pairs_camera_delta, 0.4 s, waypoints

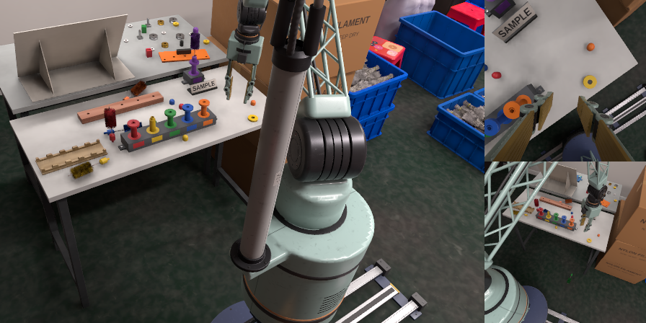R -17 -262 1739, -14 74 66, 98 22 -4, 55. Base. Camera 1858, 11 -74 -67

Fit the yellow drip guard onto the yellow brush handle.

position x=+70 y=+22 z=+56 rotation rx=+0.6 ry=+0.9 rz=-0.9 | base forward=+0 left=+0 turn_left=+0.0
